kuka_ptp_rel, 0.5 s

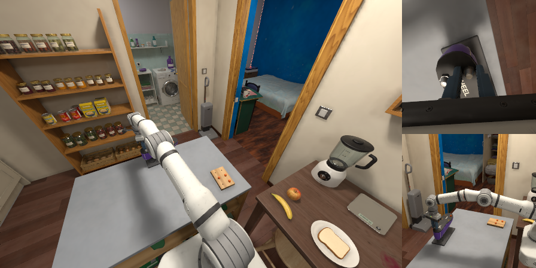R joints -12 69 35 0 76 -66, 799 151 151, 0 0 -100, 97 -22 0, 22. Torso joints 606. Base. Camera 1 111 791, 71 -36 -61, -45 -89 0

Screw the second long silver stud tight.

PTP_REL {A1 -0.01, A2 0.16, A3 -0.27, A4 -0.10, A5 0.26, A6 3.32}
GRIP(0.0)
